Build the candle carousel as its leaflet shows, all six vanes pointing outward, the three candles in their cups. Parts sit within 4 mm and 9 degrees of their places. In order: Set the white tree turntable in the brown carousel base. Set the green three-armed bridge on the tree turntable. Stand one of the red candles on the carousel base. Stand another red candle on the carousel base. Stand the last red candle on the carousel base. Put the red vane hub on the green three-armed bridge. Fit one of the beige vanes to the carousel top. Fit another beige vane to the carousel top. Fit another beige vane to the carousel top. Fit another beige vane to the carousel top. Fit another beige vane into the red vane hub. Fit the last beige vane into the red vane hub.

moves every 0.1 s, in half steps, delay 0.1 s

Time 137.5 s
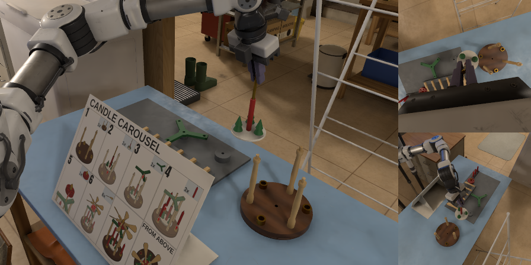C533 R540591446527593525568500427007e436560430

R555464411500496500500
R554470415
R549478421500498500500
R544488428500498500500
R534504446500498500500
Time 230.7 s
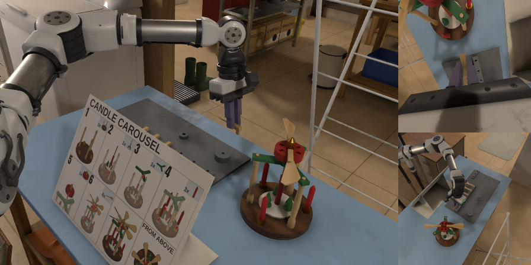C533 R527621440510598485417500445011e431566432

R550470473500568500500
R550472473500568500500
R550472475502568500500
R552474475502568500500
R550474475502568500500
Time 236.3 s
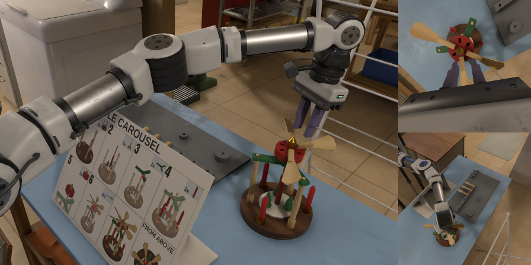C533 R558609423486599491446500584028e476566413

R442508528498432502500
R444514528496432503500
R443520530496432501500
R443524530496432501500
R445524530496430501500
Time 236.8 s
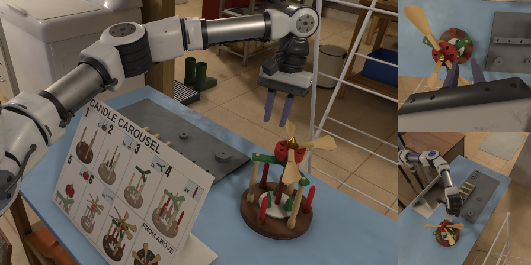C533 R543613431493598482407500537028e456568426

R445526532498430500500
R445528532498432500500
R445530532496432501500
R445532532496432501500
R445532532498432498500
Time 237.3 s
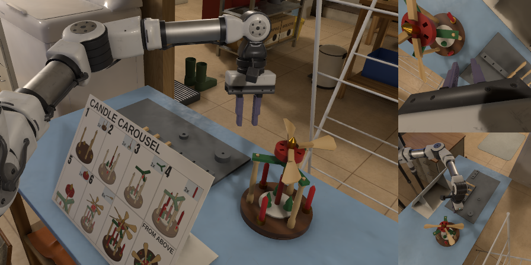C533 R528620439505598479403500476028e434571433

R445532532498432498500
R444534534498432498500e419498504
R444536534498432498500
R446534534498432498500
R446534534498432498500
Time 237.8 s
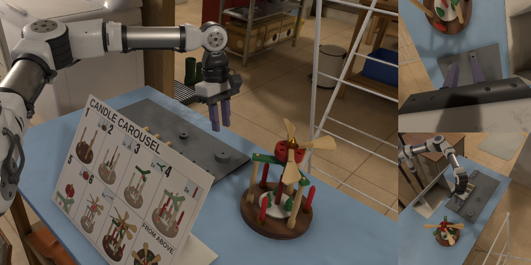C533 R514629448518597485435500424028e413571434

R444534536500432498500
R444534536500432498500
R444534536500432498500
R442536536500432498500
R442536536500432498500
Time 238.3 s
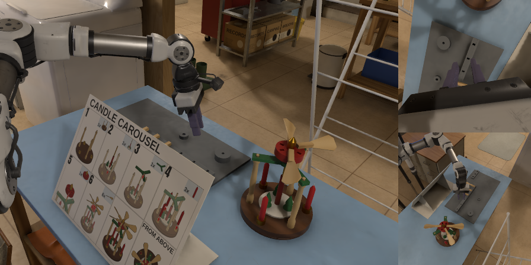C533 R500638457526597498492500400028e397570431

R442536536500432498500
R442538536502432498500
R440540535502434498500
R442540534502436498500
R451536528502444498500
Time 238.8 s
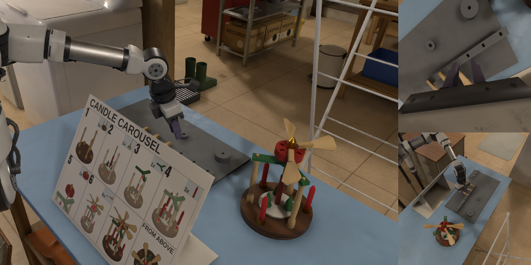C533 R486647466525596513545500411028e388568428

R464532522502458500500
R478520513500476500500
hold
hold
hold
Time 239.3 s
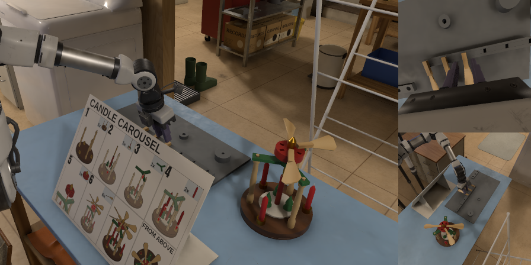C533 R478653471521596520571499430028e385568426

R500518500
R500536502
R500544502
R500536500
R500520498
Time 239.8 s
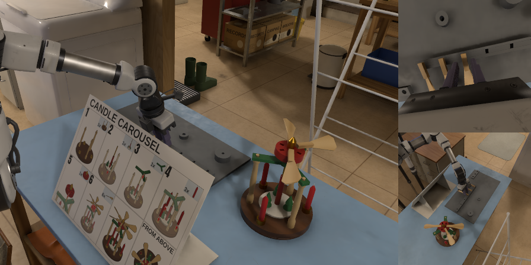C533 R478660471521596520571500430028e386572428

hold
R500502500
R500500500500500502472
hold
hold
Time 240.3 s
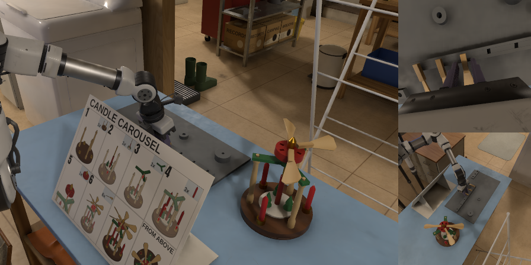C533 R477662471520596520571500430028e387573428

hold
hold
hold
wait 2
R500486500
R502468500
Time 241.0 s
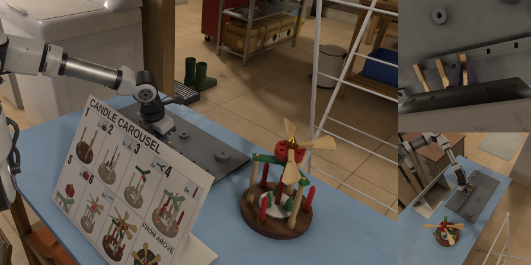C533 R478661471520596520571500430011e387572428

R511448492500502500500
R525436481500504500500
R548432457500510500500
R573432438498516500500
R587436425498518502500
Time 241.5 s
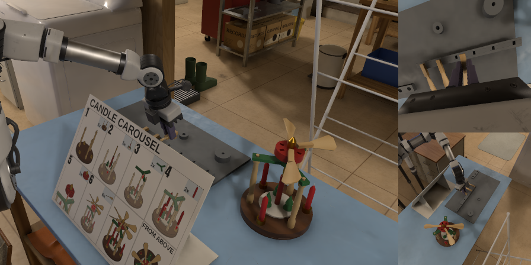C533 R487645463521596519566500425011e391563427

R590440422498518500500
R590444422498518500500
R590446422498518500500e568486511
R592446422498518502500e571510516
R590448422498518502500e572510514
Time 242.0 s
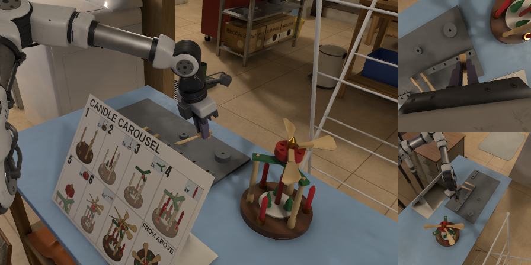C533 R511630442523596514553500415011e407558430

R585452427500518500500
R582454430500516500500
R578458431498516500500
R575460436498516500500
R572464440500514500500e573506495
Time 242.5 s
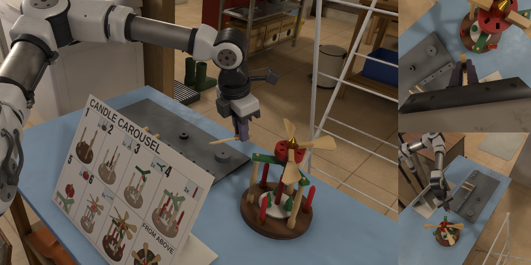C533 R532618424523597510539500408011e428556430

R564472444500512500500e571518496
R550490457500510500500e556520497
R535504470500508500500
R517506484
hold
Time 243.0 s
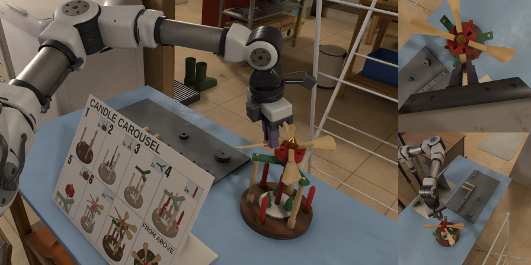C533 R543615413524597508532500405011e440559429

hold
hold
R502500502
R505500503
R507502503
R509502502
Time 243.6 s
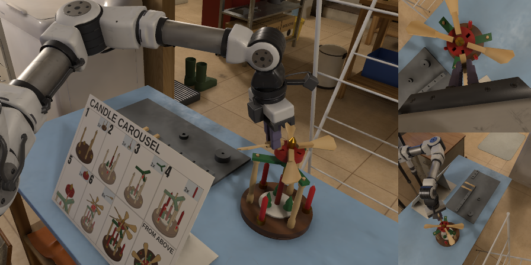C533 R544615414524597508532500405011e441559429

R509502502
R509502502
R507504503
R502508502
R500510500
